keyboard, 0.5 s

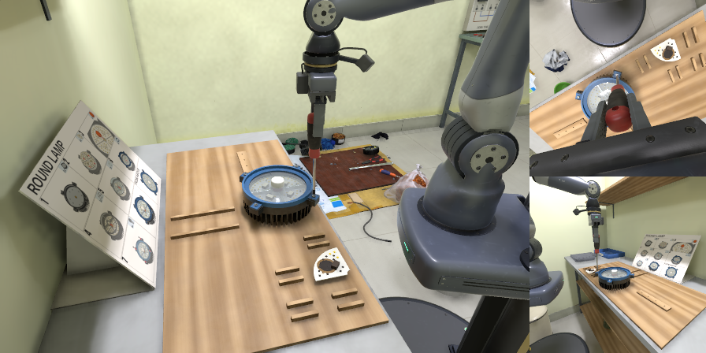R 103 297 676, 0 100 -1, 0 -1 -100, 31. Camera 545, -1 52 85, 100 2 0

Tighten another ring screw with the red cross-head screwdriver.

> f6 q3 x10
